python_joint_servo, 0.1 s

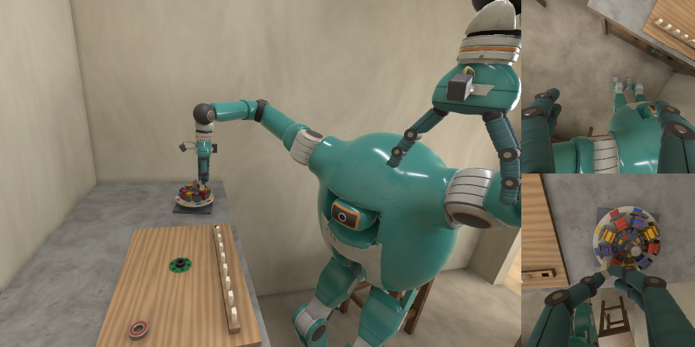R joints 121 125 -92 118 105 -88 133, 352 -478 930, 0 0 -100, -41 -91 0, 8, tips 0 -13 146, 12 8 146, -12 16 147. L joints 156 86 -71 114 -39 115 -13, 301 219 1180, 0 0 -100, 0 -100 0, 126, tips 0 75 145, 12 -74 147, -12 -74 147. Torso joints 381. Base. Camera 736 333 1286, -59 -73 -34, -80 60 8
right.servo_j([2.108, 2.178, -1.603, 2.067, 1.831, -1.545, 2.322])
right.gripper.move(0.008)
right.move_thumb(0.000, -0.013, 0.146)
right.move_index(0.012, 0.008, 0.146)
right.move_middle(-0.012, 0.016, 0.147)
left.servo_j([2.726, 1.493, -1.242, 1.998, -0.675, 2.009, -0.228])
left.gripper.move(0.126)
left.move_thumb(0.000, 0.075, 0.145)
left.move_index(0.012, -0.074, 0.147)
left.move_middle(-0.012, -0.074, 0.147)
torso.move(0.381)
base.move(0.000, 0.000, 0.000)

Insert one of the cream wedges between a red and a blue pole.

right.servo_j([2.103, 2.181, -1.603, 2.077, 1.821, -1.539, 2.336])
right.gripper.move(0.006)
right.move_thumb(0.000, -0.011, 0.145)
right.move_index(0.012, 0.006, 0.146)
